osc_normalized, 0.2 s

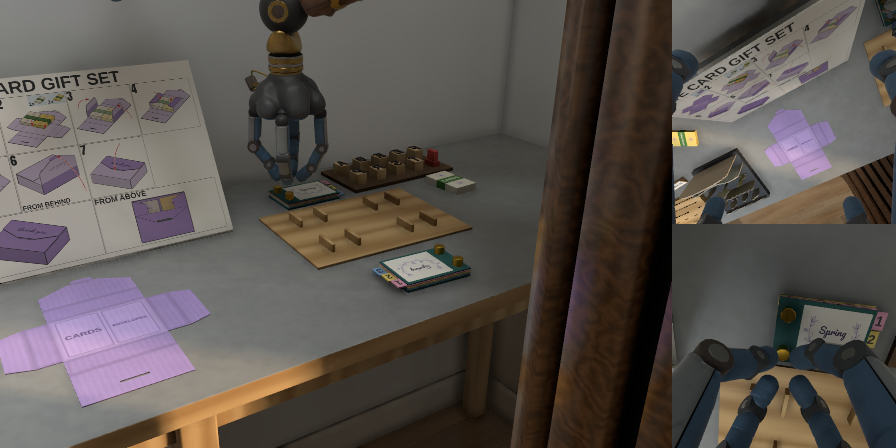R 797 -89 68, 0 0 -100, -56 -83 0, 23, tips 0 -21 179, 21 0 179, 0 21 179, -21 0 179. L 773 241 406, 4 -2 -100, 32 -95 3, 195, tips 0 110 179, 110 0 179, 0 -110 179, -110 0 179. Camera -255 396 470, 80 -44 -40, -48 -87 0

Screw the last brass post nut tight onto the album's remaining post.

[0.000, 0.006, 0.017, 0.000, 0.000, 0.584, 0.77, 0.000, 0.000, 0.000, 0.000, 0.000, 0.000, 0.000, 0.000, 0.000, 0.000, 0.000, 0.000, 0.000, 0.000, 0.000, 0.000, 0.000, 0.000, -1.00, 0.000, 0.000, 0.000, 0.000, 0.000, 0.000, 0.000, 0.000, 0.000, 0.000, 0.000, 0.000]
